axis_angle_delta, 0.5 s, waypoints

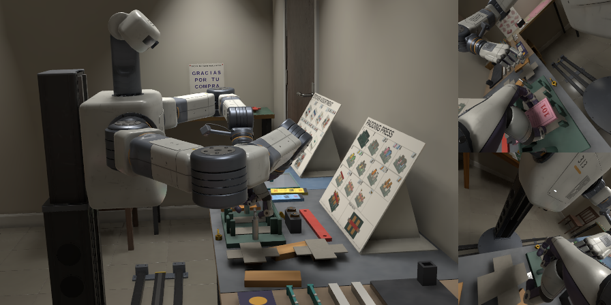R 337 -179 901, -2 0 -100, -71 70 2, 33, tips 15 14 109, 15 81 110, 6 43 74, -10 41 66, -21 39 59. L 336 44 890, 1 0 -100, -1 100 0, 45, tips 15 -16 124, 23 -76 125, 6 -76 125, -10 -42 56, -22 -42 51. Base. Camera 212 -1449 1328, 6 98 -21, 100 -7 -3

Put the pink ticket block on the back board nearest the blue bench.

right position: 0.0 -4.0 -1.8; rotation: 0.00 -0.03 1.00 23.1; gripper: 3.3; thumb: 0.0 0.0 0.0; index: 0.0 0.1 0.1; middle: 0.0 0.0 0.0; ring: 0.0 0.0 0.0; little: 0.0 0.0 0.0
left position: -0.1 0.0 -0.8; rotation: -0.91 -0.19 0.38 0.2; gripper: 3.0; thumb: 0.1 -1.6 -0.2; index: -0.1 0.8 -0.1; middle: 0.0 0.7 -0.2; ring: 0.0 0.1 0.0; little: 0.0 0.0 0.0
base: 0.0 0.0 0.0
